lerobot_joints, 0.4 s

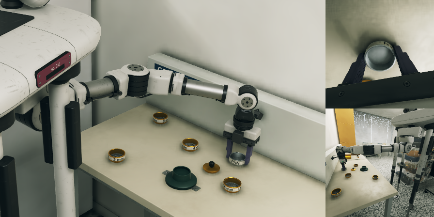R joints 19 87 94 59 91 86 112, 673 -494 20, 0 1 -100, -18 -98 -1, 55. Torso joints 616. Base. Camera -873 -732 978, 84 28 -46, 34 -94 5
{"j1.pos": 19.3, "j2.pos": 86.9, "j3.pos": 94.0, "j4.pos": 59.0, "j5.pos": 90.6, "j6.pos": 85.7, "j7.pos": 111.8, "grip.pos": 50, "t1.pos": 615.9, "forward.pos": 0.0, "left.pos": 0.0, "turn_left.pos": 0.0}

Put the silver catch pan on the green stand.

{"j1.pos": 14.0, "j2.pos": 90.4, "j3.pos": 92.3, "j4.pos": 71.2, "j5.pos": 88.8, "j6.pos": 88.6, "j7.pos": 103.1, "grip.pos": 42, "t1.pos": 615.9, "forward.pos": 0.0, "left.pos": 0.2, "turn_left.pos": 0.0}
